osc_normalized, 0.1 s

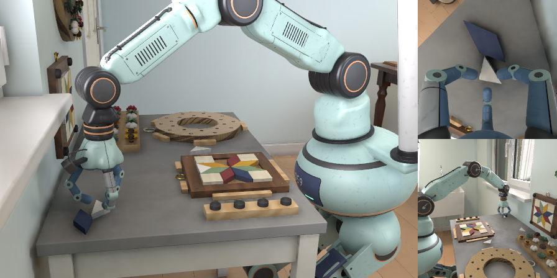R 594 143 22, 4 0 -100, 34 -94 1, 37, tips 0 -27 133, 23 13 133, -23 13 133. Base. Camera 597 993 443, -26 -91 -32, -96 27 1

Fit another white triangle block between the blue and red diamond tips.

[0.004, 0.002, -0.021, 0.000, 0.000, 0.000, 0.48, 0.000, 0.000, 0.000, 0.000, 0.000, 0.000, 0.000, 0.000, 0.000, 0.000, 0.000, 0.000]
